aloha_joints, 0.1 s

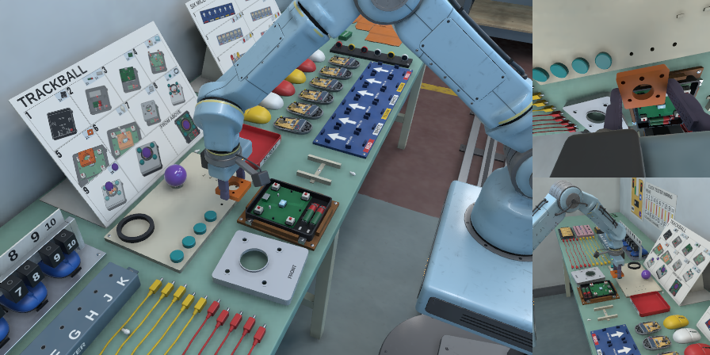R joints -12 44 12 93 -26 51 17, 586 191 75, 1 0 -100, 0 -100 0, 55. Torso joints 499. Camera 218 753 680, 34 -68 -65, -90 -44 0
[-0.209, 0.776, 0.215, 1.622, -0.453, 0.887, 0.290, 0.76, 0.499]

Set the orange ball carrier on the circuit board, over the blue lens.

[-0.189, 0.677, 0.212, 1.854, -0.419, 0.738, 0.348, 0.66, 0.499]
